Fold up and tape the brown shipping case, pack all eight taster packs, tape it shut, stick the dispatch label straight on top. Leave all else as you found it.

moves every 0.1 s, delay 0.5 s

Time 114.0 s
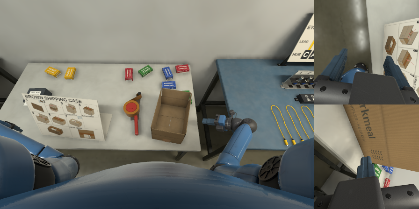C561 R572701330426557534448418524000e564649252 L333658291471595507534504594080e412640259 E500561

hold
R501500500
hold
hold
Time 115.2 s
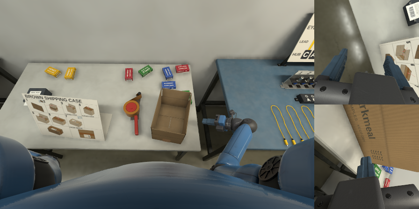C561 R572701330426557534448418524000e564649252 L315653292465591520550500587080e403636258 E500561

B505505464
B506506456
B507507448
B508507441
B509508435
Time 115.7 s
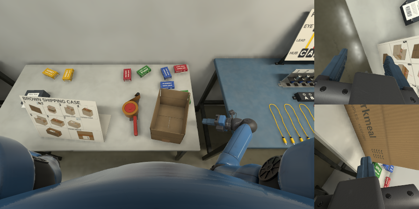C561 R572701330426557534448418524000e564649251 L315653292465591521550500587080e403636260 E500561

B510509430
B510510426
B510510424
B511510422
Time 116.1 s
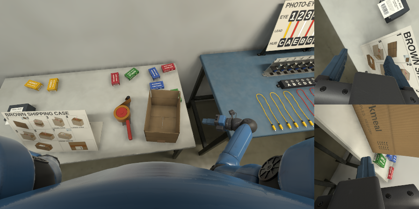C561 R572701330426557534448418524000e564649251 L315653292465591521550500587080e404636261 E500561

B511510422
B511510423
B511509425
B510509429
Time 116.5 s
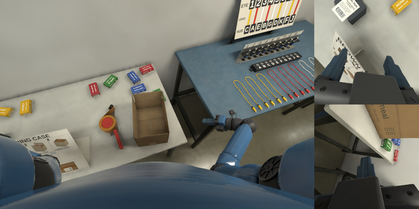C561 R572701330426557534448418524000e564649252 L315653292465591520550500587080e403636258 E500561

B509508433
B508508439
B507507446
B506506454
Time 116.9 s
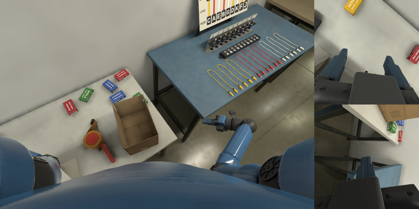C561 R572701330426557534448418524000e564649250 L315653292465591520550500587080e404636262 E500561

B505505463
B504504471
B503503481
B501501490
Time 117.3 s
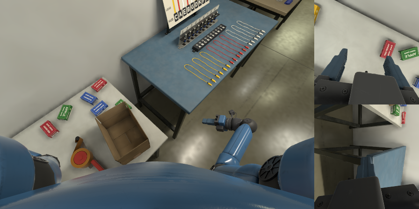C561 R572701330426557534448418524000e564649250 L315653291465591520550500587080e404636260 E500561

hold
hold
hold
hold
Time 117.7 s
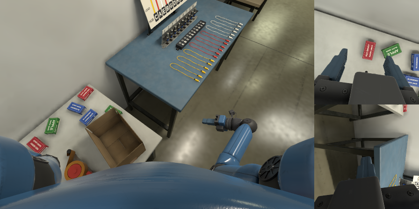C561 R572701330426557534448418524000e564649251 L315653291465591520550500587080e403636258 E500561

hold
L500520501
L501539502
L502545502
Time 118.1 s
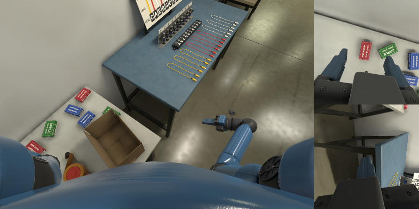C561 R572701330426557534448418524000e564649252 L315653292465591520550500587080e403636258 E500561

L502544502
L502545502
L502545502500501500500
L501545502
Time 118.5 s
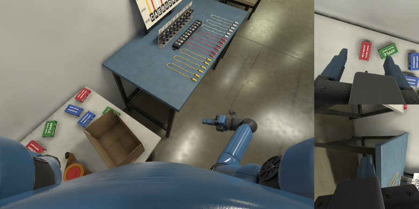C561 R572701330426557534448418524000e564649251 L315659292465591520550500587080e406638257 E500561

L501545502
L501544501
L501541500
L501524499
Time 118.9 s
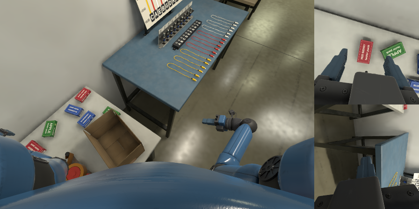C561 R572701330426557534448418524000e564649252 L316679293465591520550500586080e411640256 E500561

L500507499
L500500500
hold
hold
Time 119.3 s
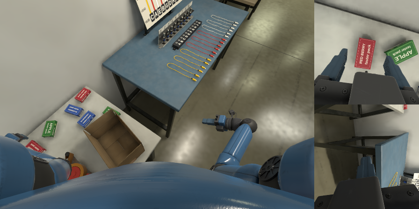C561 R572701330426557534448418524000e564649252 L316699294465591521551500586080e412641256 E500561

hold
L500499499
hold
hold
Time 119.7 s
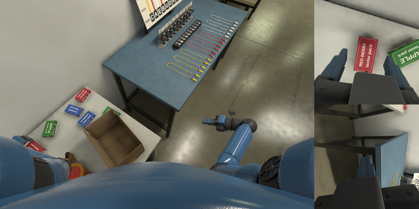C561 R572701330426557534448418524000e564649252 L316703294465591521551500586080e412641256 E500561

hold
L499518500
L498536501
L499541501
L499538501
L500530500
L501519500500501500466
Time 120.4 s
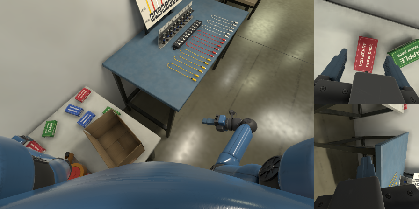C561 R572701330426557534448418524000e564649252 L316704293465591521551500586080e411641256 E500561

L501509500
hold
hold
hold
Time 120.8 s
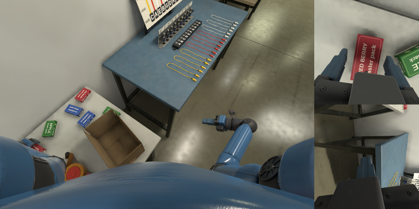C561 R572701330426557534448418524000e564649251 L316722294465591521551500586080e406637258 E500561

hold
hold
hold
hold
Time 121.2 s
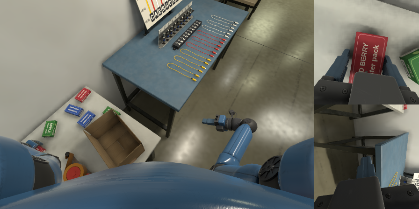C561 R572701330426557534448418524000e564649252 L315725294465591521552500586062e404636259 E500561

hold
L500499499
L500493499
L500485500
L500474500
L502464501
L516461501500501500500
L530461502500502500500
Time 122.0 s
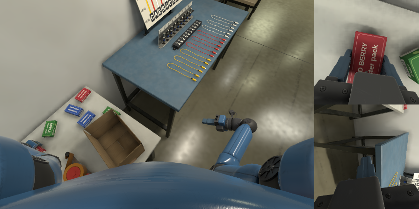C561 R572701330426557534448418524000e564649251 L316724294466591521552500586062e405637258 E500561

L536461503500503500500
L537460504500504500500
L537460504500503500500
L536461504500503500500
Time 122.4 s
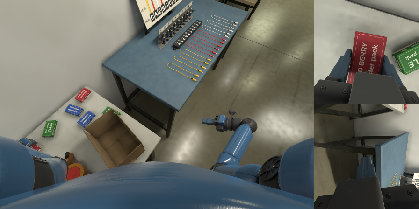C561 R572701330426557534448418524000e564649252 L321708294466591521552500585062e414641256 E500561

L536461503500504499500
L537461503500504499500
L537461503500503500500
L537461504500503500500
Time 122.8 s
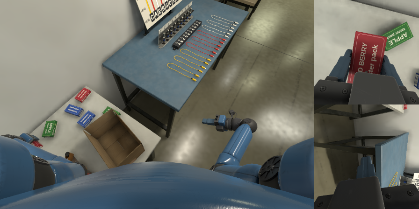C561 R572701330426557534448418524000e564649252 L335692295466591523556500583062e428647252 E500561

L537461504500503499500
L538462504500504499500
L542467505500504499500
L546474505500503499500
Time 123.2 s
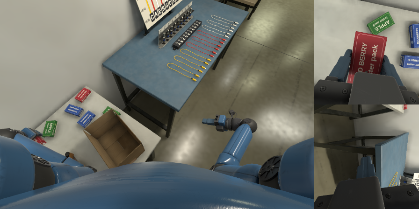C561 R572701330426557534448418524000e564649252 L351674296467591524560501580062e438649249 E500561

L549481506501503500500
L551488508501504501500
L548499513501504500500
L545510519501504499500
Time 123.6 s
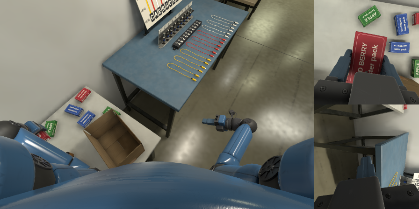C561 R572701330426557534448418524000e564649252 L369658298468591526564500577062e443649247 E500561

L547515521500504499500
L551517519499503499500
L553518512500503499500
L553519504500504499500
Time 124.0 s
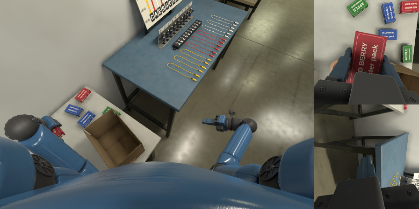C561 R572701330426557534448418524000e564649252 L390653302469591528567500574062e452650240 E500561

L546523498500504499500
L535525496501504499500
L519516497
L506506499
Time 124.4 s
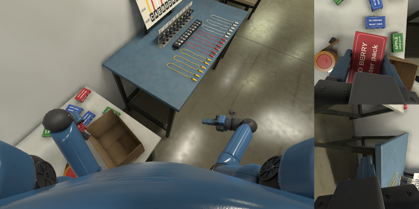C561 R572701330426557534448418524000e564649251 L412660309471591528571501571062e455648229 E500561

hold
hold
hold
hold
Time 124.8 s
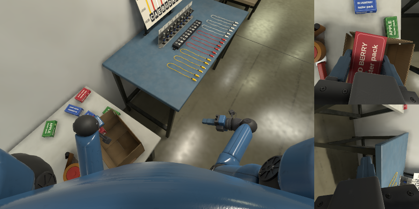C561 R572701330426557534448418524000e564649252 L427669308472591530574500567062e452645217 E500561

hold
R500500499 L501500500
R500500499 L501500500
hold
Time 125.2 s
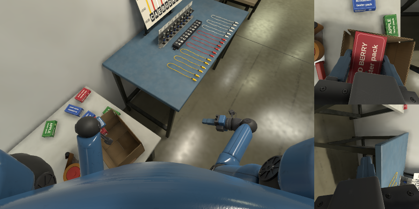C561 R572701330426557534448418524000e564649251 L428669308473591530574500567062e452645216 E500561

hold
L499519499500500501500
L498540499
L498546499501500501500
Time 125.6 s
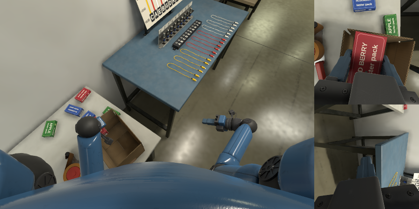C561 R572701330426557534448418524000e564649251 L428669308473591530574500567062e452645216 E500561

L498546498
L498546497
L498546497
L498546498
L499546499
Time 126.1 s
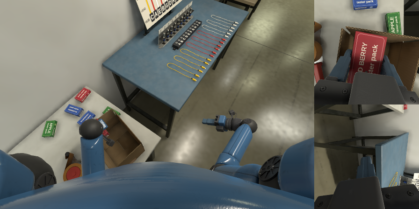C561 R572701330426557534448418524000e564649251 L427681308472591530574501567062e452644212 E500561

L500542499
L500537499
L500528499
L500518500500500499510
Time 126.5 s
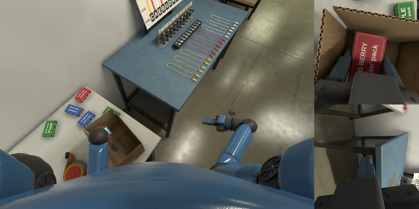C561 R572701330426557534448418524000e564649251 L426702307471591530574501567062e454643210 E500561

L500508500500500500507
hold
hold
hold
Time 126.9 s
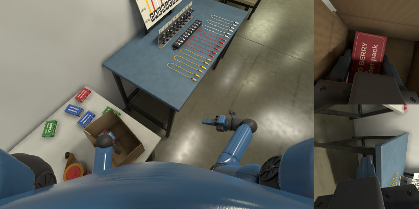C561 R572701330426557534448418524000e564649251 L426720306471591531574501567062e453644213 E500561

hold
hold
hold
L500497500
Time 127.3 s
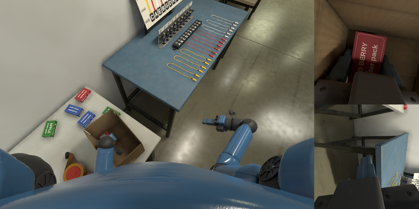C561 R572701330426557534448418524000e564649251 L426723307471591531574500567068e453644213 E500561

L500484500
L501470500
L501459501
L501452501
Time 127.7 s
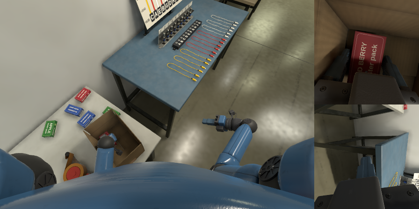C561 R572701330426557534448418524000e564649251 L426723307471591531574501567069e453644213 E500561

L501450501
L501450502
L502450502
L502450503
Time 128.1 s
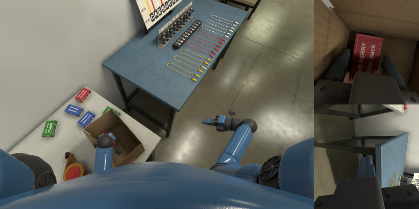C561 R572701330426557534448418524000e564649251 L426714307471591531574500567069e453643211 E500561

L502449503
L499451504500500500504
L482464511500503500500
L463478518499507500508
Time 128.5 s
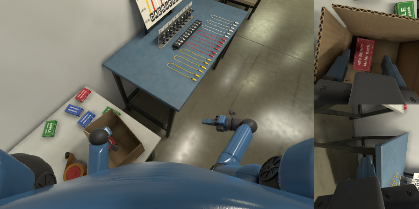C561 R572701330426557534448418524000e564649252 L427689307472591531574500567069e453643210 E500561

L452488518499509500500
L448495514500509500511
L447498510500509500500
L448500508500509500500
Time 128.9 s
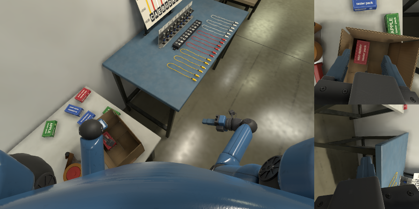C561 R572701330426557534448418524000e564649252 L426670309472591532575500566069e453646218 E500561

L448503508500508501500
L448506508500508501500
L449511507500509500500
L449515506500509500500
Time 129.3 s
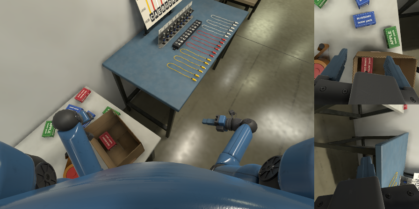C561 R572701329426557534448418524000e564649251 L405665315477591534583500556080e454649236 E500561

L451519506499509501500
L452521505499509501500
L453523505500508500500
L453524505500508500500
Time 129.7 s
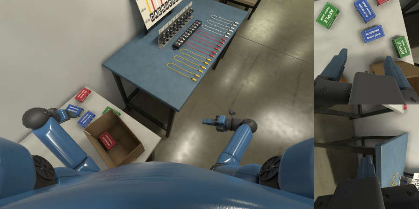C561 R572701330426557534448418524000e564649251 L379668320483591538591499542080e443649249 E500561

L454524505500509501500
L454524505500509501500
L453525504500508500500
L457523504500508500500
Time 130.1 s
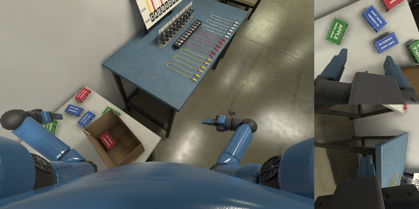C561 R572701330426557534448418524000e564649251 L360676322488591539595500530080e428646257 E500561

L474514503
L492504501499501501500
hold
hold
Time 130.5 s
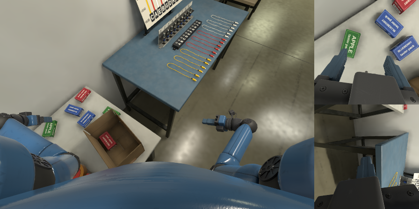C561 R572701330426557534448418524000e564649251 L339687324494591540599499517080e411639263 E500561

hold
hold
L499501501
L499501501
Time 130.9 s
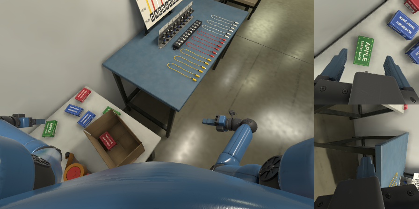C561 R572701330426557534448418524000e564649251 L330692324496591540599500511080e404635266 E500561

hold
R500500500
hold
hold
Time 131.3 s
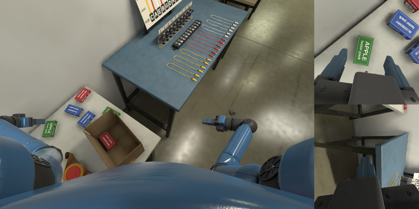C561 R572701330426557534448418524000e564649251 L330692325496592540599500511080e404635266 E500561

B499502498
B496506494
B493509490
B494508492
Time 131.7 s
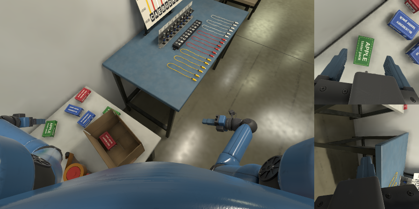C561 R572701330426557534448418524000e564649251 L330692325496592540599500511080e404635266 E500561

hold
hold
hold
L503499502
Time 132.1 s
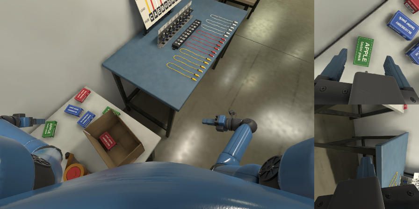C561 R572701329425557534448418524000e563649250 L329691324495592540599500511080e403635265 E500561

hold
hold
hold
hold
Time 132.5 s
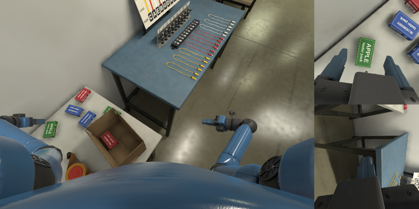C561 R572701330426557535448418524000e565649252 L330692325496591540599500511080e405635267 E500561

hold
hold
R501503500 L501502500
R500509500e500509500 L500508500e500509500
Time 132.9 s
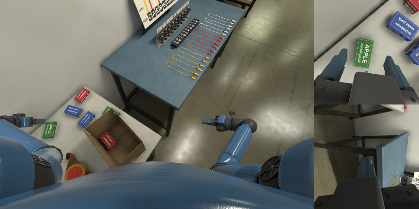C561 R572701330426557534448418524000e564649251 L330692325496592540599500511080e404635266 E500561

R500516500e500518500 L499517500e500518500
R499520500e500522500 L500522500e500522500
R500521500e500521500 L500521500e500521500
R500518500e500520500 L500517500e500520500
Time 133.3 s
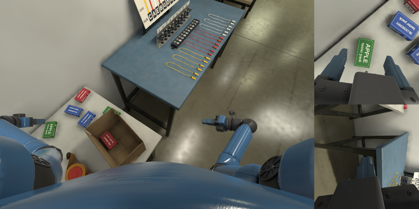C561 R572701330426557534448418524000e564649251 L330692325496592540599500511080e404635266 E500561

R501510500e500513500 L500510500e500513500
hold
hold
hold
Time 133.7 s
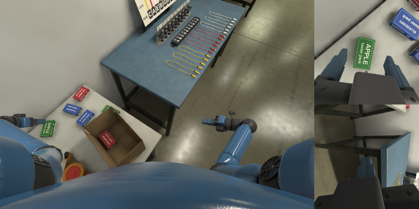C561 R572702330426557534448418524000e564649252 L330692325496592540599500511080e404635266 E500561

hold
hold
L499517500
L499534500500501500500
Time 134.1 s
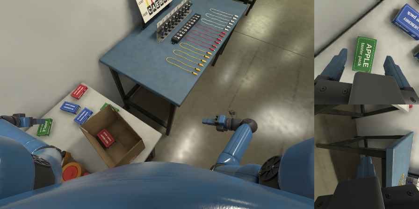C561 R572701330426557534448418524000e564649251 L330691325495592540599500511080e404635266 E500561

L499540500
R499500500 L499538500
L500530499
L500519500
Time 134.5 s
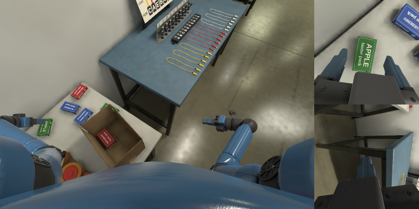C561 R572701330426557534448418524000e564649251 L329697325496592540599500511080e403634266 E500561

L500509500
hold
hold
L500500499500500500466
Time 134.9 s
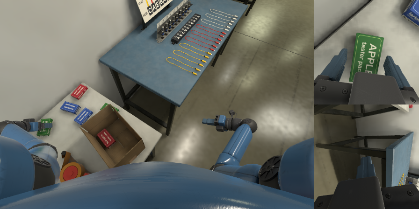C561 R572701330426557534448418524000e564649251 L330712325496592540599500510080e400631268 E500561

hold
hold
hold
hold
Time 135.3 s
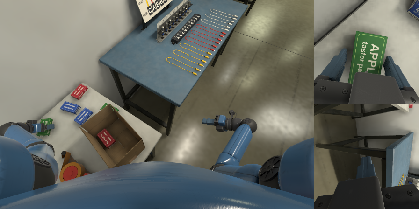C561 R572701330426557534448418524000e564649251 L329713325496591540599500510080e398630269 E500561

hold
hold
hold
hold
